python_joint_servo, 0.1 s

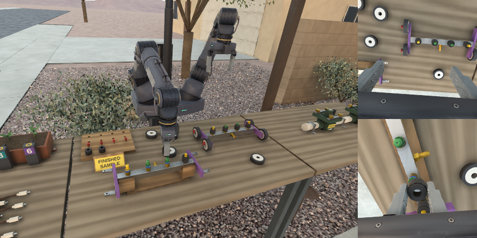R joints -10 57 -19 52 -4 72 -77, 640 -209 150, 0 0 -100, -98 20 0, 31. L joints -28 19 1 76 -18 96 29, 430 113 408, 0 0 -100, 0 100 0, 110. Torso joints 592. Base. Camera 1260 -419 641, -82 34 -47, 35 93 6
right.servo_j([-0.181, 1.003, -0.330, 0.909, -0.076, 1.253, -1.344])
right.gripper.move(0.031)
left.servo_j([-0.492, 0.324, 0.017, 1.320, -0.311, 1.667, 0.505])
left.gripper.move(0.110)
torso.move(0.592)
base.move(0.000, 0.000, 0.000)

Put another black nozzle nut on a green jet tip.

right.servo_j([-0.171, 1.048, -0.319, 0.835, -0.077, 1.284, -1.364])
right.gripper.move(0.000)
